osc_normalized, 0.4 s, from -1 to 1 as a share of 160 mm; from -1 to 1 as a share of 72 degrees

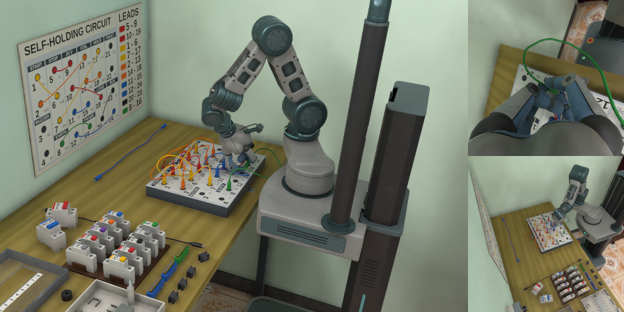R 294 -152 47, -32 -53 -79, 41 67 -62, 0, tips 0 28 121, 10 0 156, 0 43 158, -11 0 156. Base. Camera -162 1314 870, 29 -83 -47, -93 -36 6

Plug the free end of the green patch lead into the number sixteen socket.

[0.018, 0.028, -0.026, 0.000, 0.000, 0.000, 1.00, 0.000, 0.000, 0.000, 0.000, 0.000, 0.000, 0.000, 0.000, 0.000, 0.000, 0.000, 0.000, 0.000, 0.000, 0.000]
